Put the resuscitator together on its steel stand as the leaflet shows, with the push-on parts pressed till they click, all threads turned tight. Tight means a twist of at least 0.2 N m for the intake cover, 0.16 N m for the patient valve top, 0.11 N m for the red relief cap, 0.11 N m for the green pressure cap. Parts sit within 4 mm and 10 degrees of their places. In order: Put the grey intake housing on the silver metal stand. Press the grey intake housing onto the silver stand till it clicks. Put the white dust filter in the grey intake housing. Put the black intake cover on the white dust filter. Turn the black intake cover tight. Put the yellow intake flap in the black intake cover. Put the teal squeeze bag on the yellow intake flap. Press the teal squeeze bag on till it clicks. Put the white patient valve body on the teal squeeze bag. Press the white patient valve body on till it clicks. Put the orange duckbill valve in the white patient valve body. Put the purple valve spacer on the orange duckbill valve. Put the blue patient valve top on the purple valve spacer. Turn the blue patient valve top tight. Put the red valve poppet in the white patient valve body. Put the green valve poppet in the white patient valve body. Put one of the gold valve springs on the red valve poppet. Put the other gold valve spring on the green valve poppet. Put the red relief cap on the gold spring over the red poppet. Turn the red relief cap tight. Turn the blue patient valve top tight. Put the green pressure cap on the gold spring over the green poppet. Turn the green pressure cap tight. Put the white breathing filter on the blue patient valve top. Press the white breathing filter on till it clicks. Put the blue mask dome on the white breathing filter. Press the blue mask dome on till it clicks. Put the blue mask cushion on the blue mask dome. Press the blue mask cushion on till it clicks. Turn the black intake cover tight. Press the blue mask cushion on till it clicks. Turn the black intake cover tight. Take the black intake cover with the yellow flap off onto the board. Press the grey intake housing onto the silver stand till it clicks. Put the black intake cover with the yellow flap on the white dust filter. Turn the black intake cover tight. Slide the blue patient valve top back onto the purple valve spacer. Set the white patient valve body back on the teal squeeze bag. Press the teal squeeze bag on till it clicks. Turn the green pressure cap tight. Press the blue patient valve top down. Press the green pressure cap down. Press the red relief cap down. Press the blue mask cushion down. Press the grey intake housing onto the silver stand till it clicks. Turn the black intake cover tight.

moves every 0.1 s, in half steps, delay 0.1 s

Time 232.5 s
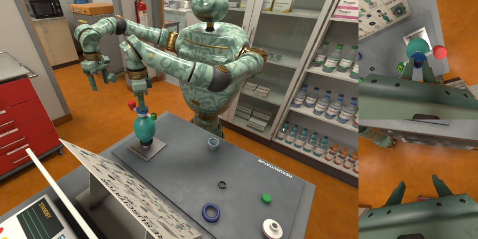C537 R411598443499600500465500406070e422543515 L468594398500600501474499596022e537562394

L501476501
L501474501
L500474500
L500482500
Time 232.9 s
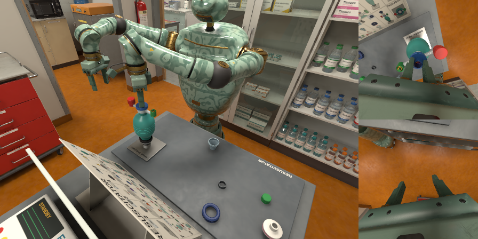C537 R411598443499600500465500406070e422543515 L468590397500600501473499596022e537558395

hold
hold
L501496501
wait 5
L501500501
L501504501
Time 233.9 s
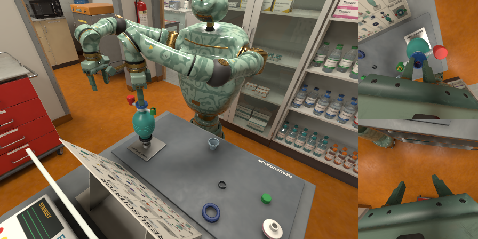C537 R411598443499600500465500406070e422543515 L467589398500600501474499596022e536558395

L503504500
L501504501
L501504501
L503504503
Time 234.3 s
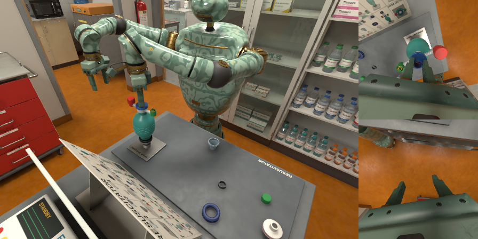C537 R411598443499600500465500406070e422543515 L467591397500600501474499596022e536559395

L501504501
L501504501
L501506501
L501506501
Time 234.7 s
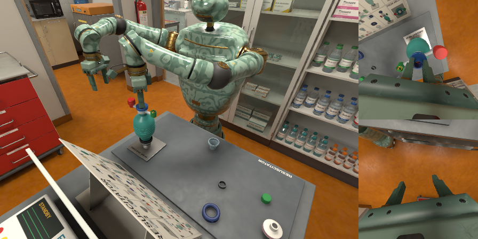C537 R411598443499600500465500406070e422543515 L468592398500600501474499596022e537560395

L501506501
L501504501
hold
hold
